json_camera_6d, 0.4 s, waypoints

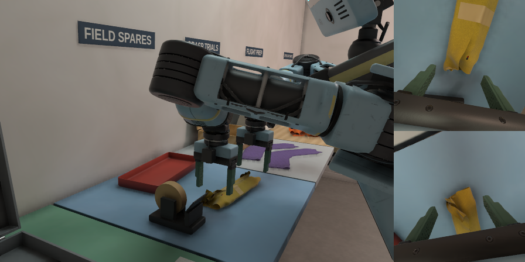R 184 113 1090, -4 98 21, 82 15 -54, 85. L 47 150 899, -3 98 21, 82 14 -55, 85. Base. Camera 1199, 4 -98 -21
{"right": {"position": [0.184, 0.113, 1.090], "rotation": [0.565, -0.153, 0.811, 0.824, 0.154, -0.545], "gripper": 0.085}, "left": {"position": [0.047, 0.150, 0.899], "rotation": [0.565, -0.161, 0.809, 0.825, 0.142, -0.547], "gripper": 0.085}, "base": [0.000, 0.000, 0.000]}

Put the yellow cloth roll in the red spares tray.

{"right": {"position": [0.186, 0.164, 1.104], "rotation": [0.565, -0.153, 0.811, 0.824, 0.160, -0.544], "gripper": 0.085}, "left": {"position": [0.046, 0.200, 0.912], "rotation": [0.564, -0.161, 0.810, 0.825, 0.138, -0.547], "gripper": 0.085}, "base": [0.000, 0.000, 0.000]}
